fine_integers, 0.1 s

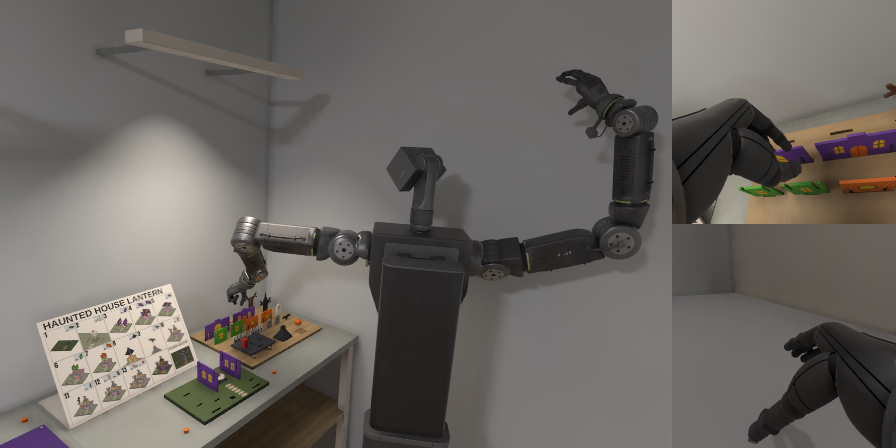R 128 -360 960, 96 28 -6, -8 45 89, 81, tips 13 -10 103, 18 89 104, 3 90 105, -11 90 102, -24 88 86. L 377 652 143, 24 -1 -97, -8 -100 -1, 6, tips 12 -26 104, 13 -52 105, 6 -37 62, -8 -34 55, -18 -33 50. Base. Camera -1123 108 818, 97 11 -21, 12 -99 6
12849,-35973,95987,6890,15980,10495,8060,1256,-1037,10329,1773,8910,10423,331,8974,10524,-1055,9004,10213,-2368,8793,8571,37675,65164,14257,-31156,1247,-3775,586,1238,-2629,10442,1310,-5247,10524,565,-3703,6215,-828,-3362,5523,-1825,-3278,4984,0,0,0

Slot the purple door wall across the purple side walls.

12850,-35984,95985,6898,15974,10497,8060,1252,-1034,10329,1776,8898,10428,330,8961,10529,-1056,8989,10218,-2367,8783,8577,42501,65490,12746,-30935,3968,-5523,650,1252,-2682,10448,1306,-5247,10522,561,-3676,6145,-829,-3344,5509,-1801,-3249,4928,-7,27,1
